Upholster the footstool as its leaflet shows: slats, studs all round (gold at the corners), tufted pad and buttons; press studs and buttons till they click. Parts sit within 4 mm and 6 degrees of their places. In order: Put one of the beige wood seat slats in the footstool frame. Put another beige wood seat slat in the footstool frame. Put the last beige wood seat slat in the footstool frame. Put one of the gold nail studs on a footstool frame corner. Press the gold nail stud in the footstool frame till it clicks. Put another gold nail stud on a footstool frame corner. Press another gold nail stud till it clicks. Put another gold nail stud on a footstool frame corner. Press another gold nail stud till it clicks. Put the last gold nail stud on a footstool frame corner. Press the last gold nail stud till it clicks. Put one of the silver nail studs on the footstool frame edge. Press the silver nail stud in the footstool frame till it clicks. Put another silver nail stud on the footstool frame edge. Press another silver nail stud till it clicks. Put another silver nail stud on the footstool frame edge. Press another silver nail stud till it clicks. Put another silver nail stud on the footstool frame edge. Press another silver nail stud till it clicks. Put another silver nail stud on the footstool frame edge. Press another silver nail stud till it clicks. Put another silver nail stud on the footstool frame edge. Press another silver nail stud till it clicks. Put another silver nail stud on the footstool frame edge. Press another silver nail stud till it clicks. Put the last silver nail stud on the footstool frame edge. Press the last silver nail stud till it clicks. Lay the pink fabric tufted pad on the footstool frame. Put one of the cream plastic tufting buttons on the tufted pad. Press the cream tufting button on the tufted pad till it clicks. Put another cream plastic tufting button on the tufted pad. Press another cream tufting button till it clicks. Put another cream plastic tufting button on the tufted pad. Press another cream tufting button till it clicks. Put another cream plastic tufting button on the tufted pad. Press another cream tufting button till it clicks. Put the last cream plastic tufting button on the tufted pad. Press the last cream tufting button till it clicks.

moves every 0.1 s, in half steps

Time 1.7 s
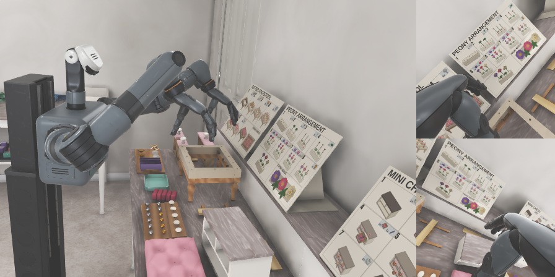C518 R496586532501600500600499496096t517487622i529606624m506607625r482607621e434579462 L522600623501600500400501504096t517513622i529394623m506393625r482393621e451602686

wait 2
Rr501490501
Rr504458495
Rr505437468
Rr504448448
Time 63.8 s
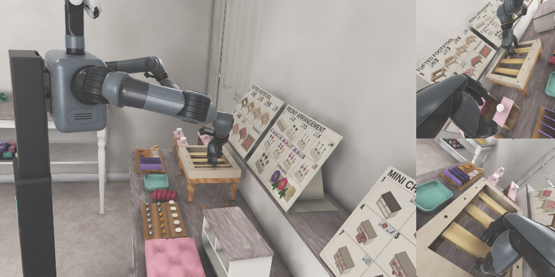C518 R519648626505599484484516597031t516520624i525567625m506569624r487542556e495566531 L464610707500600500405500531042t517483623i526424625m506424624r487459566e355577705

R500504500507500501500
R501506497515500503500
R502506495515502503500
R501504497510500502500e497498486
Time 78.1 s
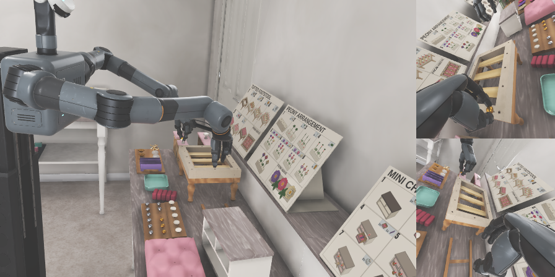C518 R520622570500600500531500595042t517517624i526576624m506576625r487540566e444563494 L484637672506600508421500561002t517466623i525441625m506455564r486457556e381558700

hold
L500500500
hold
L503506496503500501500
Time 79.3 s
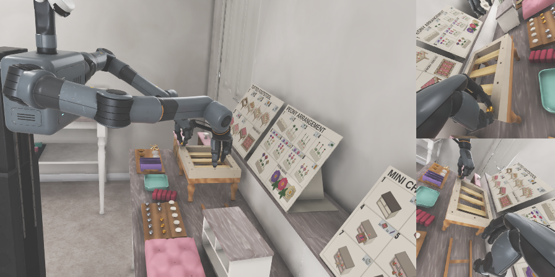C518 R520622570500600500531500595042t517517624i526576624m506576625r487540566e444562494 L484644672506599511421498561002t517466623i525441625m506455564r486457556e384559700

hold
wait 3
L500502500t501495499i500505499
L500504500t500499500i500501500
Lt500501500i500499500
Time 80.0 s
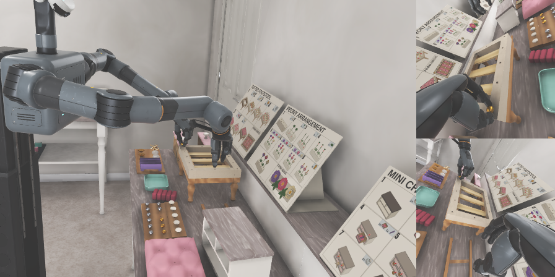C518 R520622570500600500531500595042t517517624i526576624m506576625r487540566e444562494 L484644672506599511421498561003t517467624i525440625m506455564r486457556e384560700

L500496500t500502500i500498500
L500486500t500502500i500498500
L498476501t500503500i500497500
L488480511t500505500i500495500m500501504r500502504
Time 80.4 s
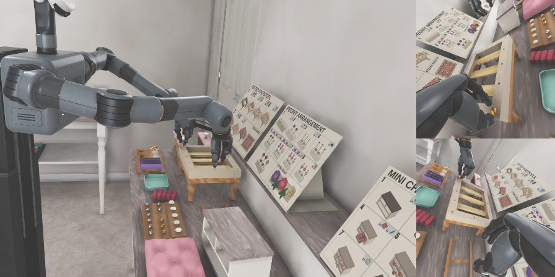C518 R520622570500600500531500595042t517517624i526576624m506576625r487540566e444562494 L484641672506599511421498561006t517470624i525438625m506455564r486457556e384557700

L478492523m500500506r500503506
L480502522m500500506r500502508
L487508514m500500506
L494516506m500500505r500500504
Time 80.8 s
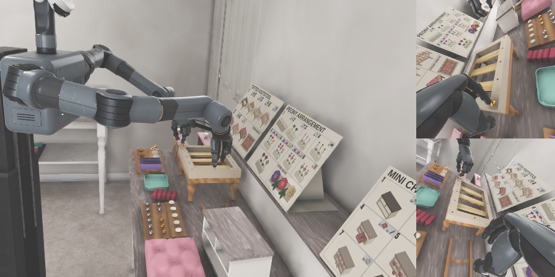C518 R520622570500600500531500595042t517517624i526576624m506576625r487540566e444562494 L481641676506599511421498561012t517473624i525434625m506456571r487460564e380556700

L498522501e504500500
L500522500m500500502r500500502
L496528502i500497501
L495528503i500495501
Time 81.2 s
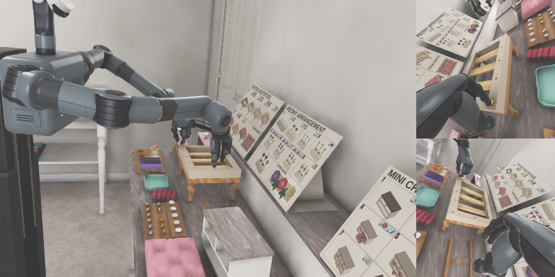C518 R520622569500600500531499595042t517517624i526576624m506576625r487540566e444563494 L481643675507599511421499562009t517474624i525439623m506456575r487460566e381556700

L494526506i501492502
Li501490503
Li501489504
L492520506i501487504
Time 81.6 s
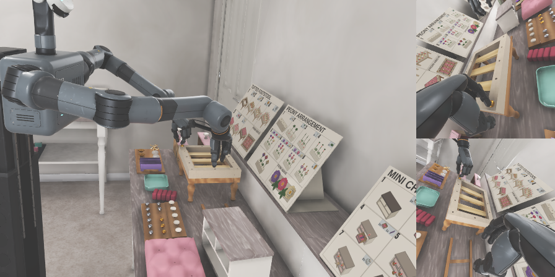C518 R520622569500600500531500595042t517517624i526576624m506576625r487540566e444563494 L481643675508599510421500562009t517474624i525440622m506456575r487460567e381557700

L493506508i501486504
L494490501i501485504
L495476473i501487503
L498468440500502500500i501490501e505470497
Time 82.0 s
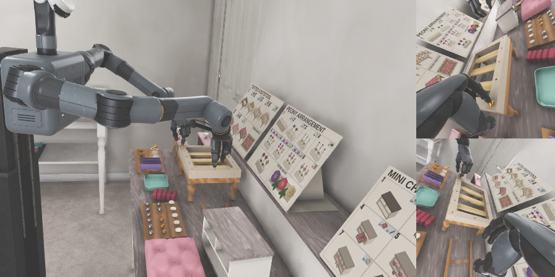C518 R520622570500600500531500595042t517517624i526576624m506576625r487540566e444563494 L480641674506599510421498561016t517474624i526426627m506456575r487460567e380554699

L496478412500504500500i500504499
L495496396500504500500i499508498
L495508396500504500500i499508498e522528502
Re500500500 L495512396498506501500e508582507
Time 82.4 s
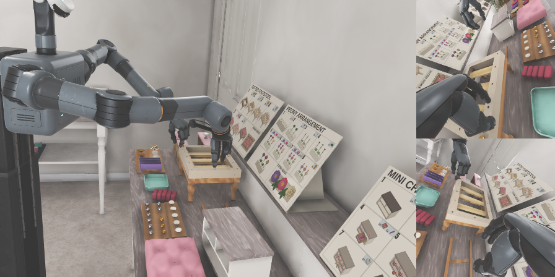C518 R520622569500600500531500595042t517517624i526576624m506576625r487540566e444563494 L479639653506599511423498564013t517474624i525432625m506456575r487460567e386552699

L495516396497506499500
R499498503 L495520396497504499500
L493526393497504499500
L494528390499506498500
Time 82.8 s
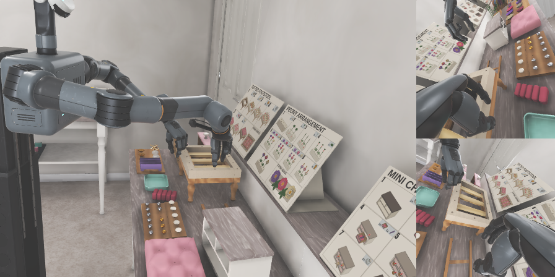C518 R520622570500600500531500595042t517517624i526576624m506576625r487540566e444562494 L478643631506599509425499566013t517474624i525433625m506456575r487460567e389576697

L495532392500506500500
L495534396500506500500
R500500500 L494534399497506499500
L491534398
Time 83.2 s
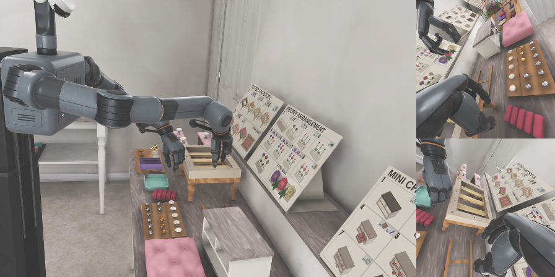C518 R520622570500600500531500595042t517517624i526576624m506576625r487540566e444562494 L477650609507599509428499569013t517474624i525433625m506456575r487460567e397596688

L491536398499504498500
R499500498 L494536399500506500500
L494534399
L495534401497504499500
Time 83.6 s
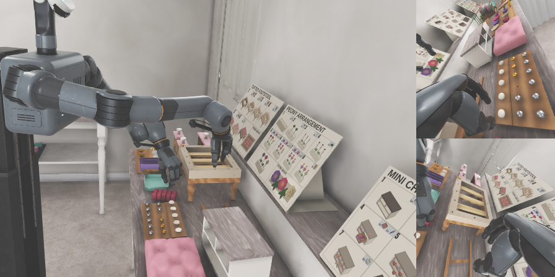C518 R520622570500600500531500595042t517517624i526576624m506576625r487540566e444562494 L476658587507599508430499571013t517474624i525433625m506456575r487460567e405611673

L492536400497504499500
L493534402499506498500
L492532404
L494532412497504499500
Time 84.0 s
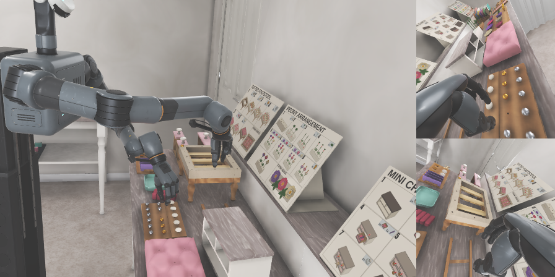C518 R520622570500600500531500595042t517517624i526576624m506576625r487540566e444562494 L475666565507599508432499573013t517474624i525433625m506456575r487460567e410619657

L495532439
L498530471
L500520491
L499506498500500500500
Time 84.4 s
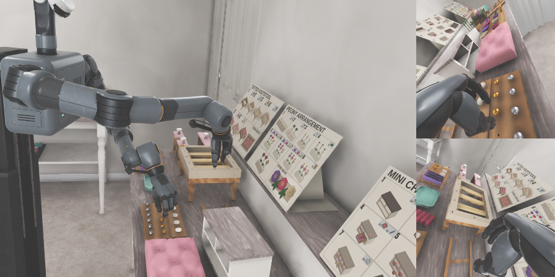C518 R520622570500600500531500595042t517517624i526576624m506576625r487540566e444562494 L475672557507600507433500574013t517474624i525433625m506456575r487460567e411622650

hold
hold
L500510500
L500520500
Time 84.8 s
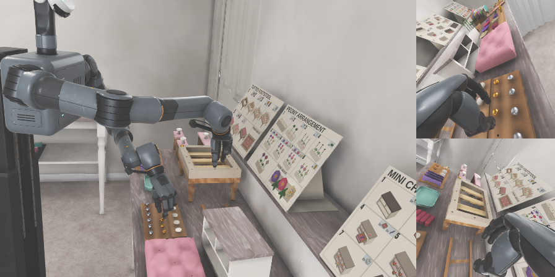C518 R520622570500600500531500595042t517517624i526576624m506576625r487540566e444562494 L475673556507599507433500574013t517474624i525433625m506456575r487460567e411622649

L500524500
L500524500
L500518500
L500510500
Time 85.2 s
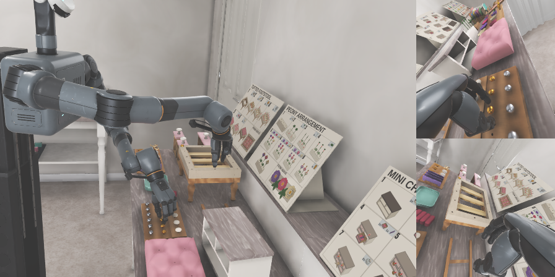C518 R520622570500600500531500595042t517517624i526576624m506576625r487540566e444562494 L475677556507600507433500574013t517474624i525433625m506456575r487460567e410623648

L500504500
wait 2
Lt500498500i500501500
Lt500496500i500504500
hold
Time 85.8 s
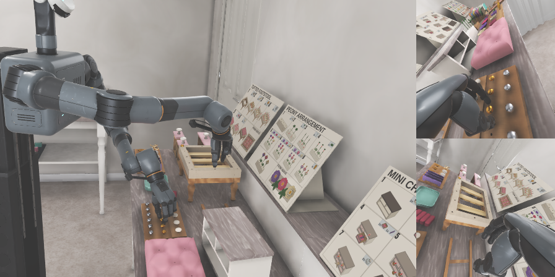C518 R520622570500600500531500595042t517517624i526576624m506576625r487540566e444562494 L475678556507600507433500574011t517472624i525434625m506456575r487460567e410623648

Lt500496500i500504500
Lt500496500i500504500
Lt500496500i500504500
Lt500496500i500504500
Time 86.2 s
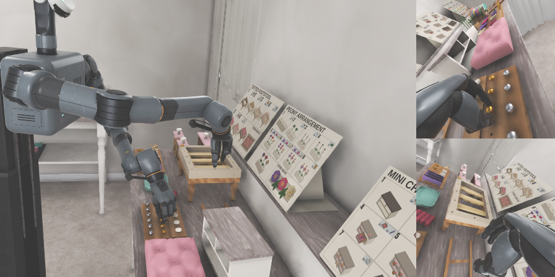C518 R520622570500600500531500595042t517517624i526576624m506576625r487540566e444562494 L475678556507600507433500574004t517468624i525439625m506456575r487460567e410623648

Lt500499500i500501500
Lt501496499i500504499m500500499r500500499
Lt501492497i499507497m500500497r500500497
L500498500t501490497i499510497
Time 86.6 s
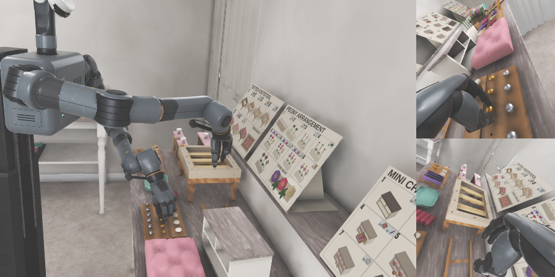C518 R520622570500600500531500595042t517517624i526576624m506576625r487540566e444562494 L475678556507600507433500574002t517466623i525440625m506456574r487460566e410623648

L500482500m500500497r500500497
L501464502i499510497m500500497r500500497
L506444515m500500497r500500497e515484524
L515432533t503491497m500500497r500500497
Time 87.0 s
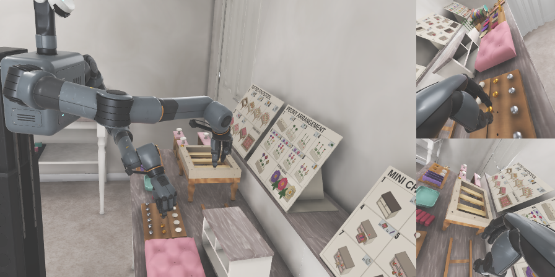C518 R520622570500600500531500595042t517517624i526576624m506576625r487540566e444562494 L475671558508599507433500574001t515466623i525441625m506456570r487460562e412622651

L524428553500498500500m500500497r500500497
L531428567500496500500
L535426574500496500500t503491498m500500497r500499498
L535428574501496502500
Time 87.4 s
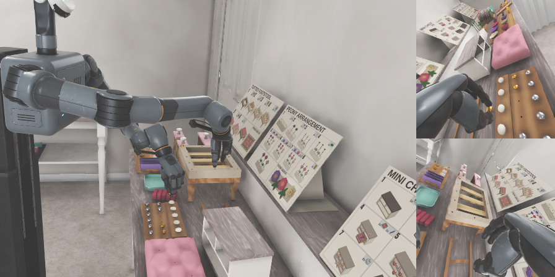C518 R520622570500600500531500595042t517517624i526576624m506576625r487540566e444562494 L481655571508599506431501573001t516465623i525441625m506456566r487459559e414615661

L536428576501496502500
L537432578m500499498r500499499
L538440584500496500500
L540448588t502493498i499508497r500499499
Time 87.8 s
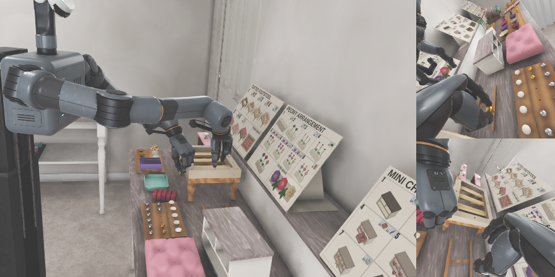C518 R520622570500600500531500595042t517517624i526576624m506576625r487540566e444562494 L489640588507599507429500571001t516466623i525441625m506455564r487458557e414606672

L541460591500496500500t502496499i499505498
L543470595500496500500t502497499i500504498m500500502r500500501
L545482598501494502500t502496499m500501503r500501502
L546490600
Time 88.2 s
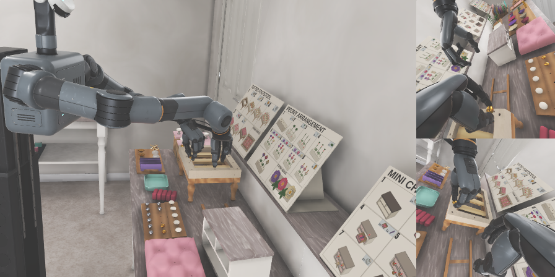C518 R520622570500600500531500595042t517517624i526576624m506576625r487540566e444562494 L498634608507600507427500569002t517467623i525440624m506455565r487458558e412597681

L546498600500496500500t502495499i500505499
L546502600500496500500t502493498i500506498
L543502599502496499500i499508498m500499499r500499499
L544502601502496499500t501492498i499509497m500499498
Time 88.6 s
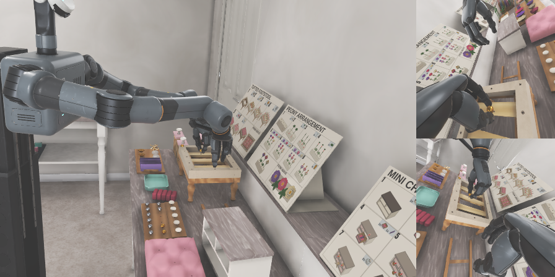C518 R520622570500600500531500595042t517517624i526576624m506576625r487540566e444562494 L508633630507600507426500567001t517466623i525440625m506456566r487458559e409591686

L546504600500496500500t501491498r500499498
L546502600500496500500i499510496m500500498
L546502600502496499500t502490497
L546502600502496499500
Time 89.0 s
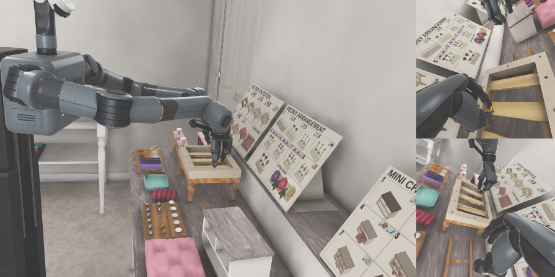C518 R520622570500600500531500595042t517517624i526576624m506576625r487540566e444562494 L518634652506600508424500565001t516466624i525441624m506455564r486457557e411587687

L545502598500496500500
L544502596500496500500
L542502593502496499500
L538504584502496499500
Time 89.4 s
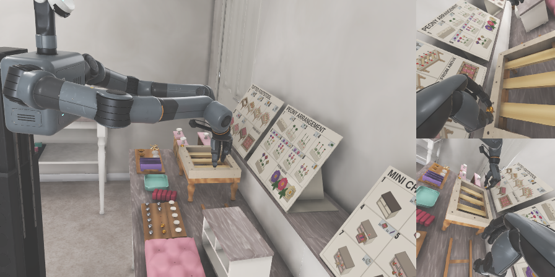C518 R520622570500600500531500595042t517517624i526576624m506576625r487540566e444562494 L527635673506600507422500563001t516466623i525441624m506455563r486457557e418586684

L526510558
L515516533502498499500
L505512513
Lt503492498i499508498
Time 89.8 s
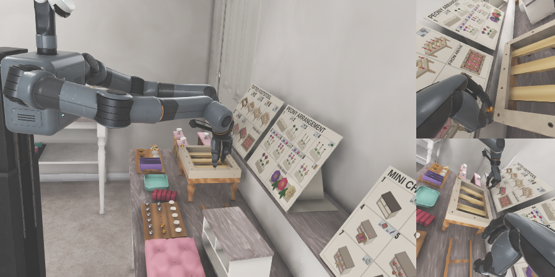C518 R520622570500600500531500595042t517517624i526576624m506576625r487540566e444562494 L531637682506600508421500562001t516466623i525441624m506455563r486457557e423585681

Lt503495499i499505499
L500500500t503496499i500504499m500500502r500501501
Lm500500503r500501502
hold
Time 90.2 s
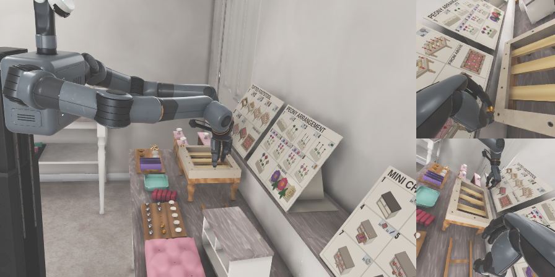C518 R520622570500600500531500595042t517517624i526576624m506576625r487540566e444562494 L531637682506599508421500562002t517466624i525440625m506455565r487458558e423586681

L501504502499500498500m500501502r500500502
L500510504498500496500
L499514503
L498516501499500498500
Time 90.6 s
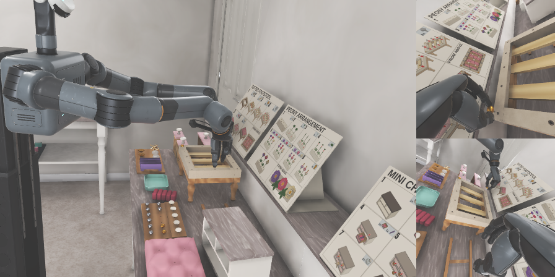C518 R520622570500600500531500595042t517517624i526576624m506576625r487540566e444562494 L531639682508599507421502562002t518466624i525440625m506456567r487458559e423586680

L498516501
L500514500
L500512500
L499510498
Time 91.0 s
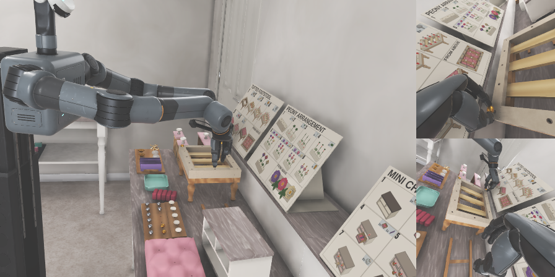C518 R520622570500600500531500595042t517517624i526576624m506576625r487540566e444562494 L531642683508599507421502562002t518466624i525440625m506456567r487458559e423588680

L499506498
L500502500t500496499
hold
hold
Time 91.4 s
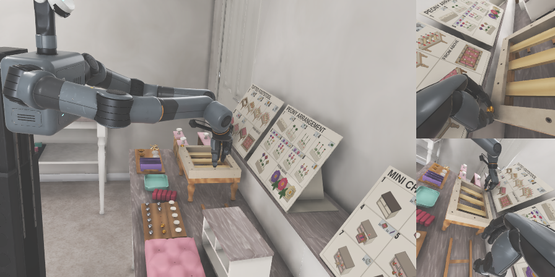C518 R520622570500600500531500595042t517517624i526576624m506576625r487540566e444562494 L531643683508599507421502562002t517466624i525440625m506456567r487458559e423588679

L499502498t501497499i500504499
Lt501499500i500501500
Lt501500500i500499500
L500496500t500501500i500499500
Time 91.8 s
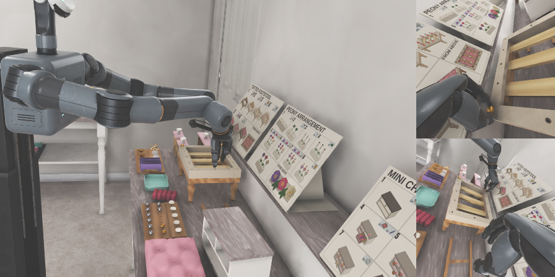C518 R520622570500600500531500595042t517517624i526576624m506576625r487540566e444562494 L531644682508599507421502562003t517467624i525439625m506456567r487458559e423588679

L500486500t500502500i500498500
L497478504t500503500i500497500
L489484513t500506500i501495500m500500501r500500501
L480494522m500500504r500501504
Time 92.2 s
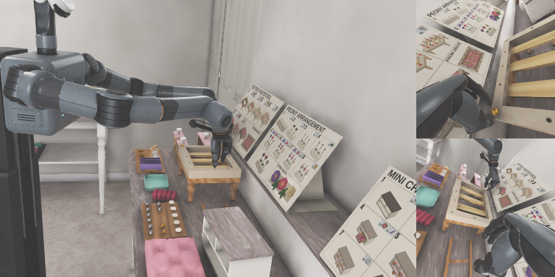C518 R520622570500600500531500595042t517517624i526576624m506576625r487540566e444562494 L531641683508599507421502562006t517469624i525437625m506456567r487458559e422587681

L481502519m500500506r500501505
L487506514m500500506r500501505
L495516507
L498522501r500501502
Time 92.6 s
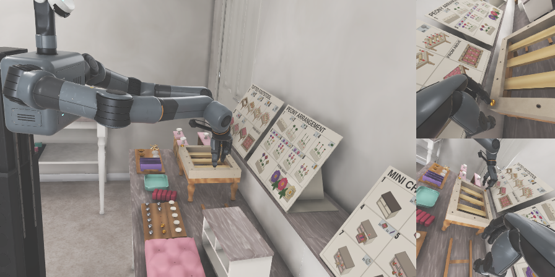C518 R520622570500600500531500595042t517517624i526576624m506576625r487540566e444562494 L527642687508599507421503562012t517474624i525434625m506456574r487459565e420587682

L497526499m500500501
L497532499r500500501
L498530501i500497501
L499528503i501495501
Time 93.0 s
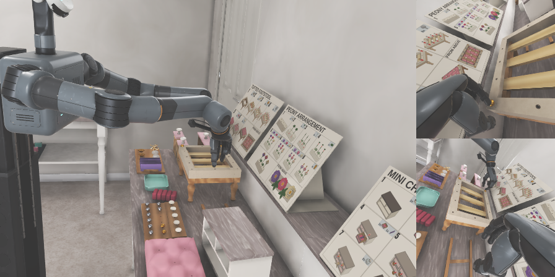C518 R520622569500600500531499595042t517517624i526576624m506576625r487540566e444562494 L528643686510599506421504561010t517474624i525437624m506456575r487460567e420588682

Li501494502
Li501493502
L497524504i501492503
L497510504i501491503
L497492499i501491503e494488510
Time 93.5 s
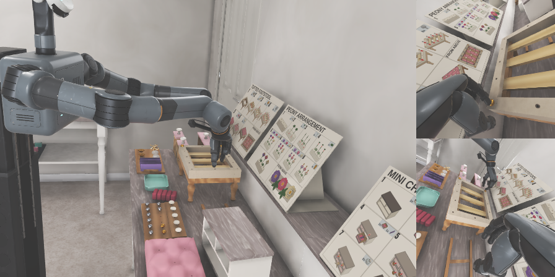C518 R520622569500600500531500595042t517517624i526576624m506576625r487540566e444562494 L527642687509599506421503562011t517474624i525435625m506456575r487460567e420588682

L492478472i501492502
L482466444501502502500
L468474418i500502499
L463486404500504500500i500505499
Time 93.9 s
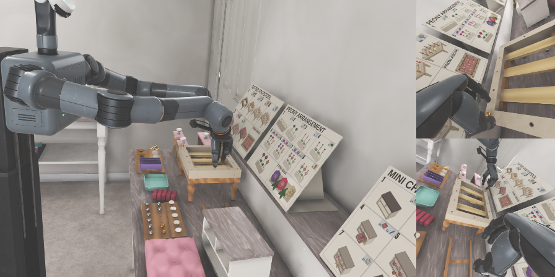C518 R521622570500600500531500595042t517517624i526576624m506576625r487540566e444562494 L524637676508599507422502562015t517474624i526428626m506456575r487460567e414586686

L462498398500504500500i500505499
L463500400500504500500i500503499
L464502402498504501500
L465500399498504501500
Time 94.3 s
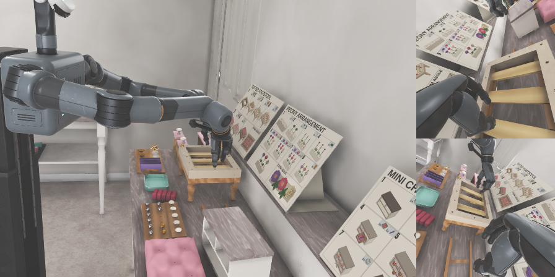C518 R520622570500600500531500595042t517517624i526576624m506576625r487540566e444562494 L516637655508599507424502564012t517474624i525434625m506456575r487460567e408588688

L462498398
L463498400501504502500
L463500400
L465498401500504500500
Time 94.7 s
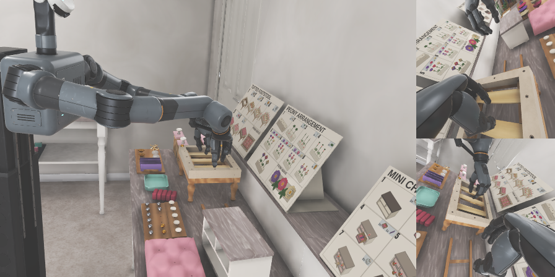C518 R520622570500600500531500595042t517517624i526576624m506576625r487540566e444562494 L508637633508599508425501566012t517474624i525434625m506456575r487460567e408592687

L463500400498504501500
L463500400498504501500
L463500400500504500500
L463502400500504500500
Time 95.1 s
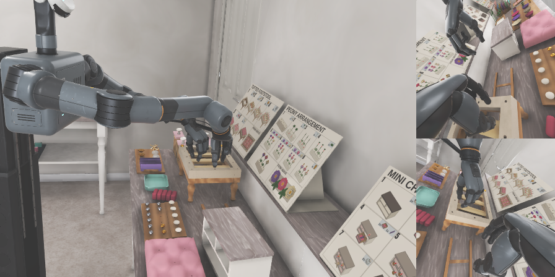C518 R520622570500600500531500595042t517517624i526576624m506576625r487540566e444562494 L500637611508599507427501568012t517474624i525434625m506456575r487460567e411598681

L463508400500504500500
L464516402500504500500
L464526402500504500500
L466532405500504500500
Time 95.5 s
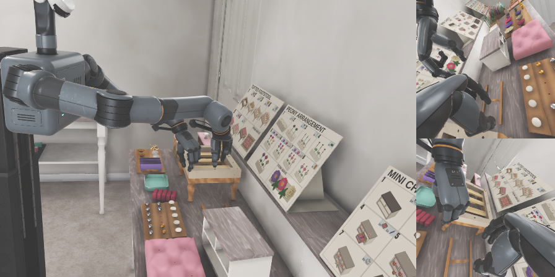C518 R520622570500600500531500595042t517517624i526576624m506576625r487540566e444562494 L492641590508599507428501570012t517474624i525434625m506456575r487460567e415606672

L465542408500504500500
L468550413500504500500
L467556416500504500500
L468558418500504500500
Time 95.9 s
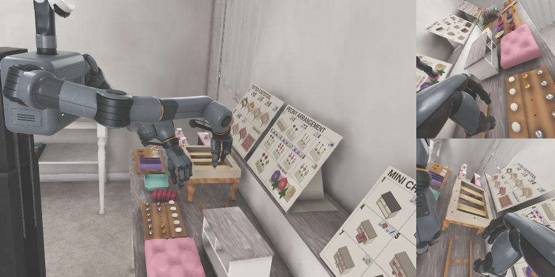C518 R520622570500600500531500595042t517517624i526576624m506576625r487540566e444562494 L486651570508599507430500572012t517474624i525434625m506456575r487460567e417614659

L468562418500504500500
L470562418498504501500
L471558425
L474552434500504500500e499516451
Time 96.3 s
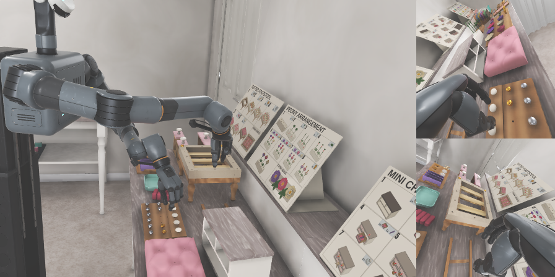C518 R520622570500600500531500595042t517517624i526576624m506576625r487540566e444562494 L479664553507600507432500573012t517474624i525434625m506456575r487460567e417620646

L482544457e499510469
L493534479e496506484
L496520493
L499506498
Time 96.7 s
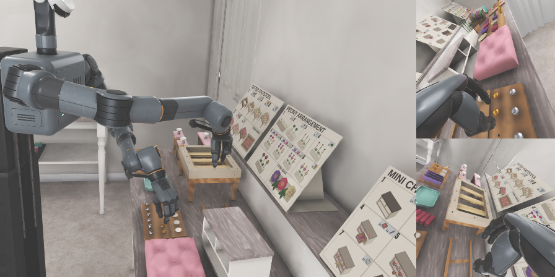C518 R520622570500600500531500595042t517517624i526576624m506576625r487540566e444562494 L477671547507599507433499574012t517474624i525434625m506456575r487460567e416622641

hold
hold
hold
hold
L500510500
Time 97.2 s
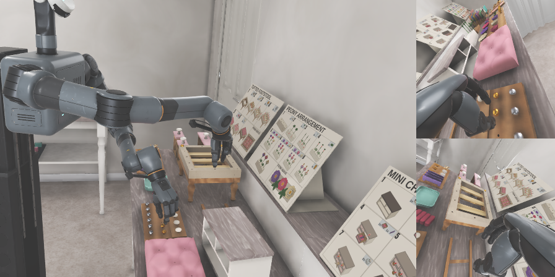C518 R520622570500600500531500595042t517517624i526576624m506576625r487540566e444562494 L477672547507600507433500574012t517474624i525434625m506456575r487460567e416622641

L500520500
L498524501
L500524500
L500518500
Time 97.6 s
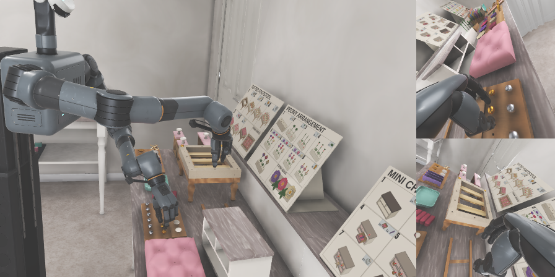C518 R520622570500600500531500595042t517517624i526576624m506576625r487540566e444562494 L477677547507600507433499574012t517474624i525434625m506456575r487460567e415623640

L500510500
L500504500
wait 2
Lt500495500i500504500
hold
